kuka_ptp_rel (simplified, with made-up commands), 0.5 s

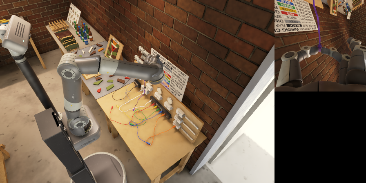R joints 8 4 -23 100 -79 -99 43, 599 -21 1597, 53 76 -38, -65 65 39, 5, tips 0 -17 158, 30 94 176, 0 12 160, -30 94 176. Torso joints 988. Base. Camera 19 -713 2280, 38 56 -74, 83 -56 0

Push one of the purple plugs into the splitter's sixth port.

PTP_REL {A1 6.30, A2 4.91, A3 -3.64, A4 -3.37, A5 5.26, A6 -3.94, A7 -3.28}
GRIP(0.0)
